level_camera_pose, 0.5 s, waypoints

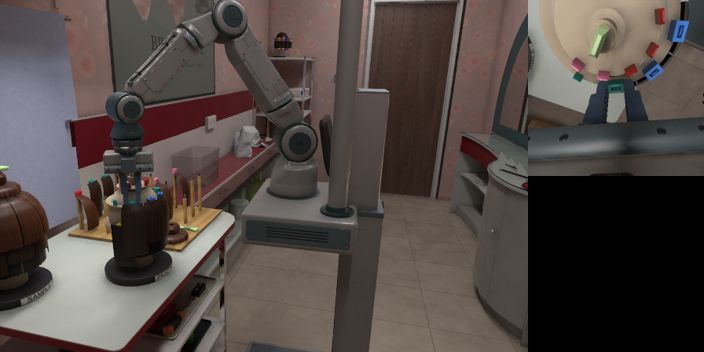R -321 322 918, 0 100 1, 97 0 26, 18. Base. Camera 1355, 0 27 96, 100 -2 0
R420580479500600501597500526018 B500500500

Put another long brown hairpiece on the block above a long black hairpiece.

R420580479500600501597500526033
